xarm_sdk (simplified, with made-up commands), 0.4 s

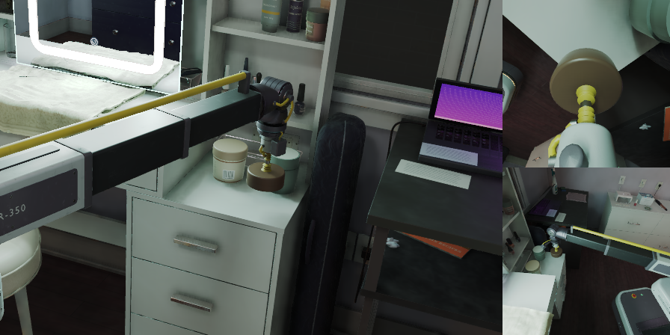R 513 808 114, 0 0 -100, 66 75 0, 0. Camera 541 -624 811, -4 90 -44, 99 9 9
arm.set_servo_cartesian([512.8, 808.4, 114.3, 180.0, 0.1, 138.5])
arm.set_gripper_position(0)

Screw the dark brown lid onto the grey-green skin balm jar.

arm.set_servo_cartesian([531.3, 877.3, 161.4, 180.0, 0.1, 177.5])
